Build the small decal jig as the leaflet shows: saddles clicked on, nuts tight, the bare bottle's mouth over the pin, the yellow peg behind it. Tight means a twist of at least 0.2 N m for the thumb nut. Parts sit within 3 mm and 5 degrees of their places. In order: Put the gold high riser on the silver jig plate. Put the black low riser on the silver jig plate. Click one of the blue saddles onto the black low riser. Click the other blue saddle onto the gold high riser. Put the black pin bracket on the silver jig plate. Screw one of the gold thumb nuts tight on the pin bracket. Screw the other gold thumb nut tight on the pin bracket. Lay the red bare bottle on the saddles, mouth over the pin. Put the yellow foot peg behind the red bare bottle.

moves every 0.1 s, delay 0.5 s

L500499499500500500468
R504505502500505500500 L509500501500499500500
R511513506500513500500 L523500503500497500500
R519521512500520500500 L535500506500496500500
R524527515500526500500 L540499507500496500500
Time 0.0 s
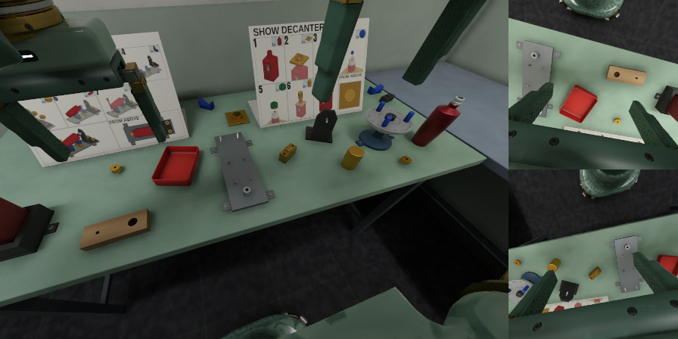C550 R534522297499600500405499469110e600498300 L455541293500600500405500469110e398493250

R525530516500529500500 L537500506501496500500
R525531516501529500500 L533500504501496500500
R525530516501529499500 L522500503
R526530516500529499500 L510500501500499499500
R523529516500527500500
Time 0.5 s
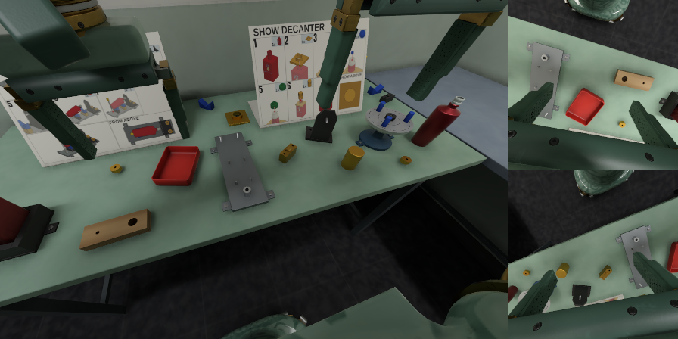C550 R541530301499600500400499495110e607505299 L467541295500600499407499464087e408490256

R520527514500525500500
R518525511501521500500 L500499499
R515525509501516499500
R509519505500510499500
R503508501500504500500
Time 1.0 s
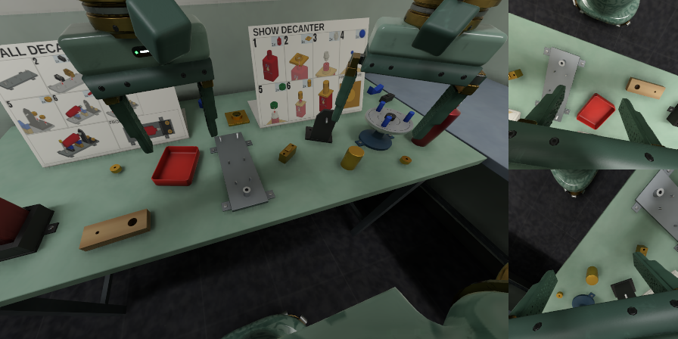C550 R554546310500600500411500546110e619518294 L477541297500600500408500460078e416488260

hold
hold
R500499500
hold
B500499501
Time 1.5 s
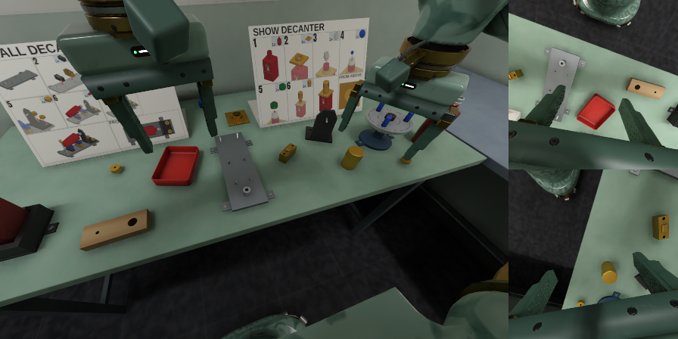C550 R560557314500600500426500567110e624525289 L477541297500600500408500461078e416488260

B501494504
B503485509
B506474515
B509464522
B511456527
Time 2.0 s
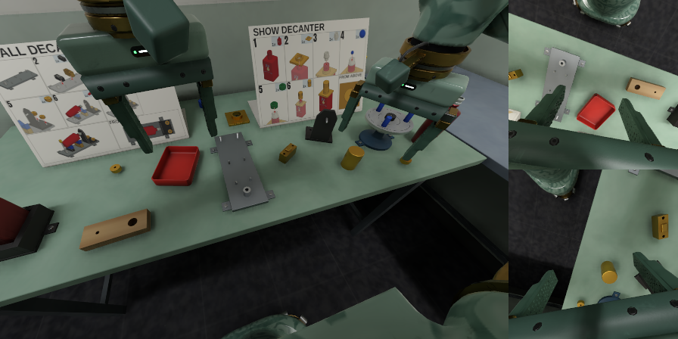C550 R560557315500600500426500567110e624525289 L477541297500600500408500461078e416488260

B513448532
B514442536
B516437539
B516434540
B517434541
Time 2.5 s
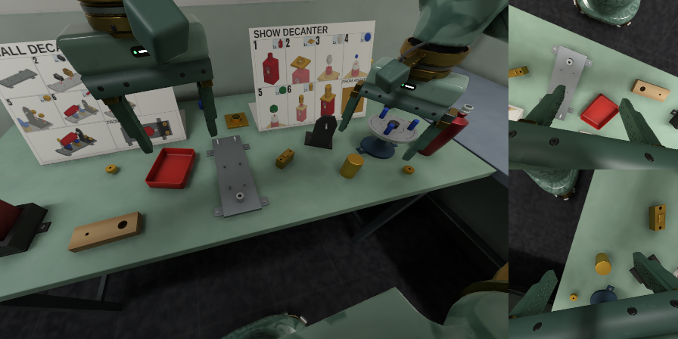C550 R560557315500600500426500567110e624525290 L477541297500600500408500461078e416488260

B517434541
B516437538
B514440536
B513446533
B511454528
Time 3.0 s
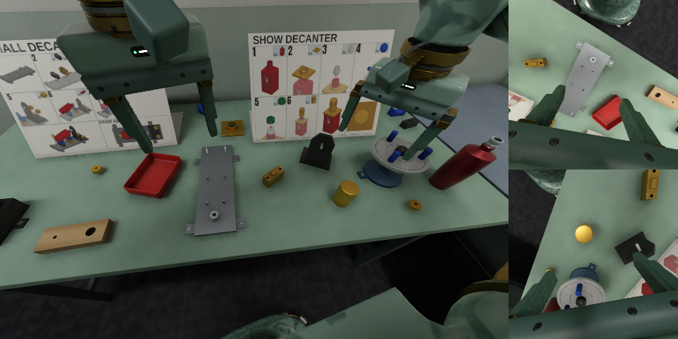C550 R560557315500600500426500567110e624525290 L477541297500600500408500461078e416488260

B509463522
B506472517
B504482511
hold
hold
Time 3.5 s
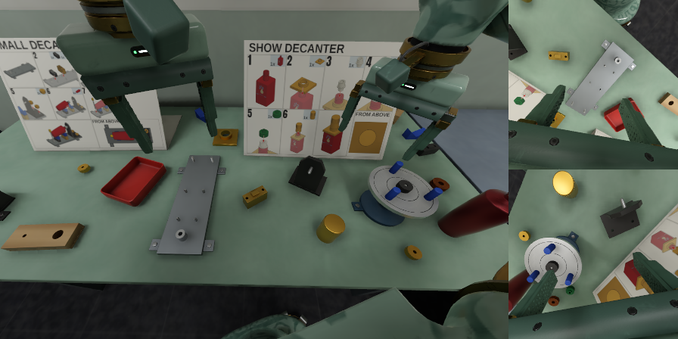C550 R560557315500600500426500567110e624525289 L477541297500600500408500461078e415488260

hold
hold
hold
hold
hold
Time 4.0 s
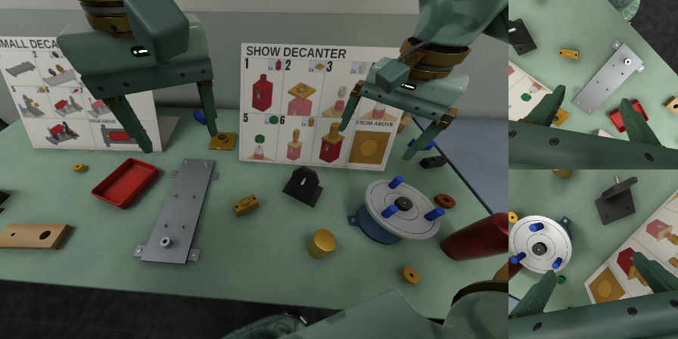C550 R560557315500600500426500567110e624525289 L477541297500600500408500461078e416488260

hold
L503500500
L516503502500498500500
L530508505500496500500
L539522506500496500500
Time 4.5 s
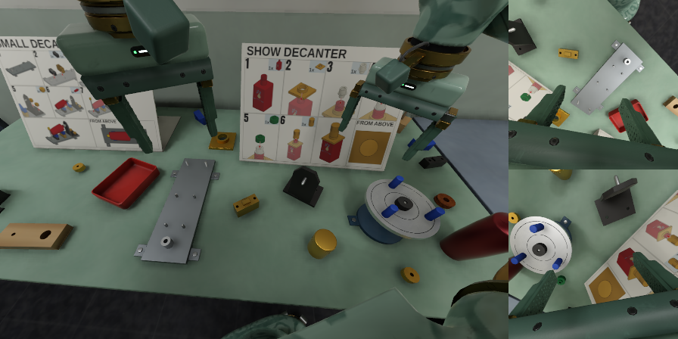C550 R560557315500600500426500567110e624525290 L477541297500600500408500461078e416488260

L539536506500496500500
L531547505501496500500
L522553504501497499500
L512553502501498499500
L505548501
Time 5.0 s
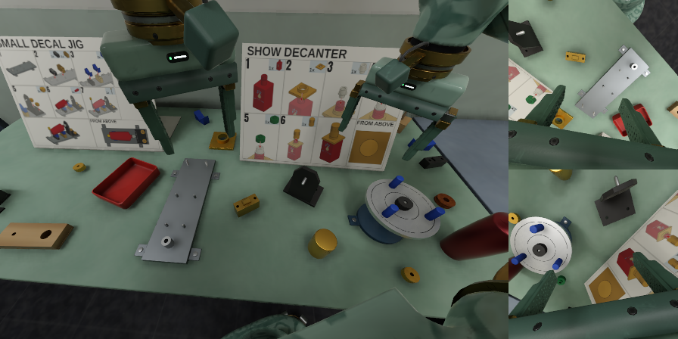C550 R560557315500600500426500567110e624525290 L487545299500600500410500457078e425489265

L502541500
L501533499
L500519499
hold
hold
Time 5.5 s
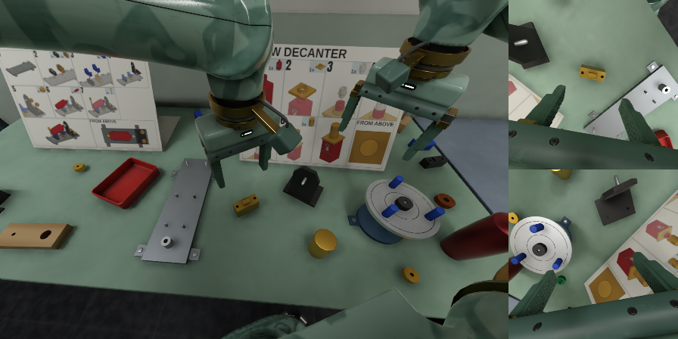C550 R560557315500600500426500567110e624525289 L497571301500600500412500452078e433500275

L500499499500499500500
hold
hold
L500508499
L500517499
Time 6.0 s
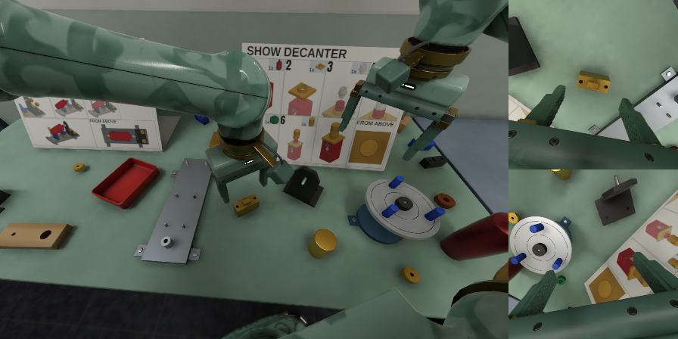C550 R560557315500600500426500567110e624525290 L497580301500600500412500452078e433505277

L501523499
L501524499e501519507
L500523499e500518506
L499520499
L500516499
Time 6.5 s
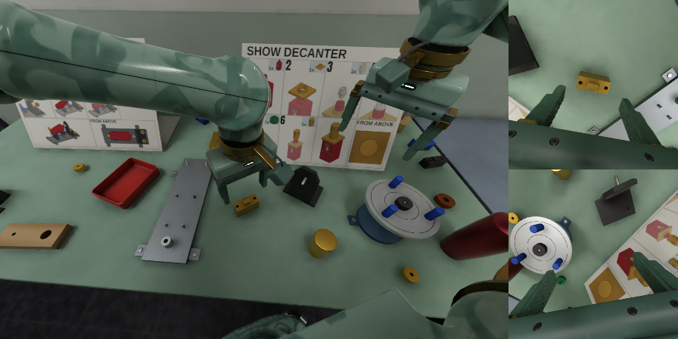C550 R560557315500600500426500567110e624525290 L497584301500600500413500452078e433507278

L501512499
L500506500
hold
hold
L500500499500500500460
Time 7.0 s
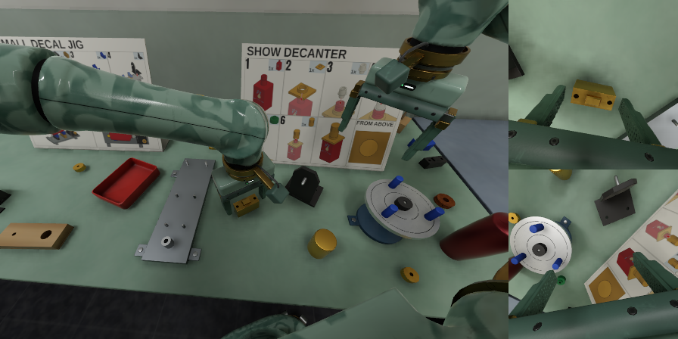C550 R560557315500600500426500567110e624525290 L498595301500600500412500452078e434515281

L500500499500500500460
L500499499500500500460
L500499500500500500490
L500499500500500500490
L500499499500500500490
